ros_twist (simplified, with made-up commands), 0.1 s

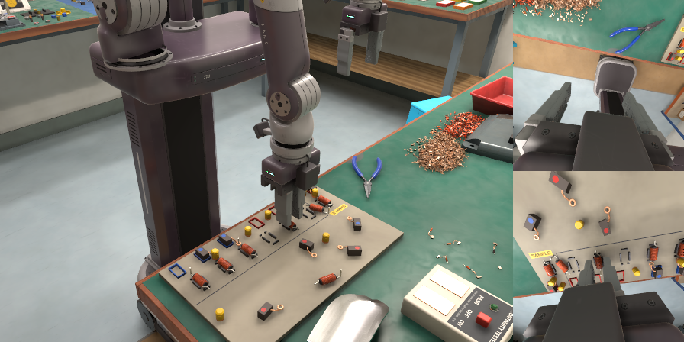R 410 -128 39, 1 1 -100, 0 -100 -1, 19. L 289 216 202, -1 0 -100, 0 -100 0, 94. Base. Camera 819 -596 526, -61 58 -54, 69 72 -1

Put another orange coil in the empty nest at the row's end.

right_twist: {linear: {x: -0.007, y: 0.088, z: 0.056}, angular: {x: 0.00, y: -0.01, z: 0.46}}
right_gripper: {position: 0.019}
left_twist: {linear: {x: 0.000, y: 0.000, z: 0.000}, angular: {x: 0.00, y: 0.00, z: 0.00}}
left_gripper: {position: 0.094}
cmd_vel: {linear: {x: 0.000, y: 0.000}, angular: {z: 0.00}}
